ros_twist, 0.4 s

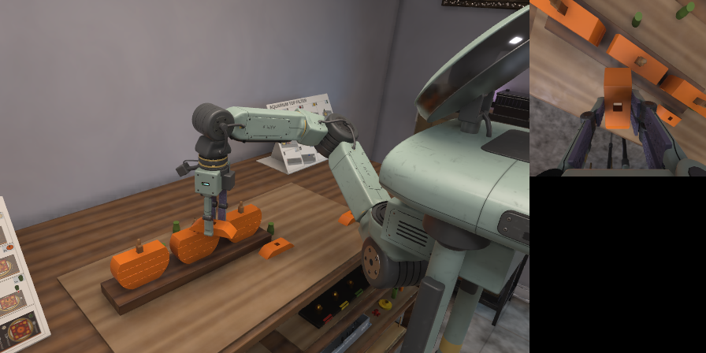R 588 197 174, 0 0 -100, 50 -87 0, 37. Base. Camera -35 686 654, 63 -66 -41, -71 -71 6

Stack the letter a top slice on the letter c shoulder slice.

twist: {linear: {x: 0.078, y: -0.002, z: 0.062}, angular: {x: 0.01, y: 0.02, z: -2.14}}
gripper: {position: 0.028}
cmd_vel: {linear: {x: 0.000, y: 0.000}, angular: {z: 0.000}}
